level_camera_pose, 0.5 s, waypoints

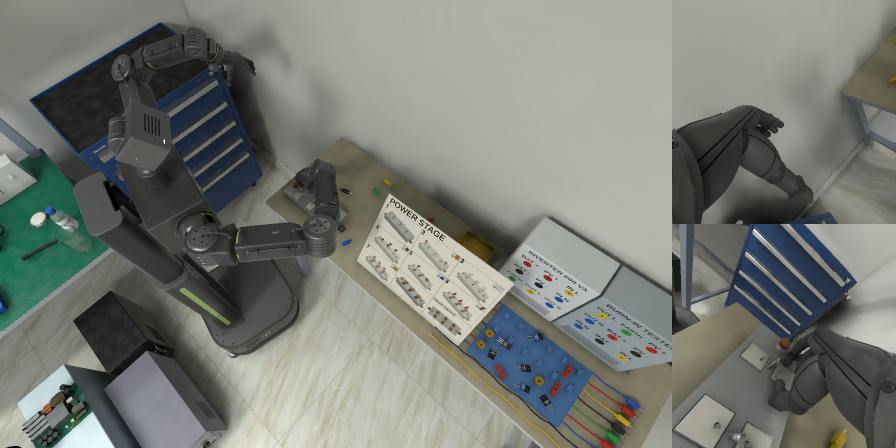R -195 1171 781, -4 100 -4, -73 0 68, 11, tips 14 22 91, 15 54 91, 6 38 55, -9 35 48, -18 35 44. L -398 898 1083, 0 100 0, -83 0 -55, 81, tips 13 10 103, 18 -89 104, 3 -90 105, -11 -90 102, -24 -88 86. Base. Camera 1211, -6 88 47, 100 7 0
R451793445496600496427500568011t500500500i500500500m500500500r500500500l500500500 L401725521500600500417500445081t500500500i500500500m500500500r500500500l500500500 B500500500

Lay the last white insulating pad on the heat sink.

R451793445496600496426500568013t500499500i500501500 L400725521
